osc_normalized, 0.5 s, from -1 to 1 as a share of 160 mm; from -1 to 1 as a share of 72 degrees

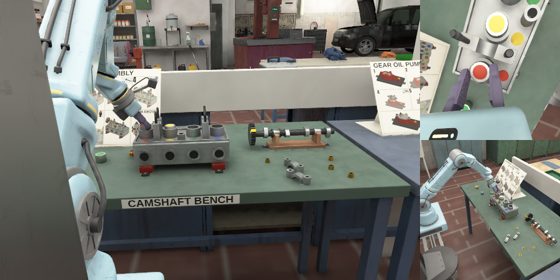R 675 -18 134, 28 -50 -82, -87 -50 0, 32. Base. Camera -208 -170 395, 94 -4 -34, -5 -100 -2

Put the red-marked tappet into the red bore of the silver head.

[-0.009, -0.006, -0.020, 0.000, 0.000, 0.000, -0.18, 0.000, 0.000, 0.000]
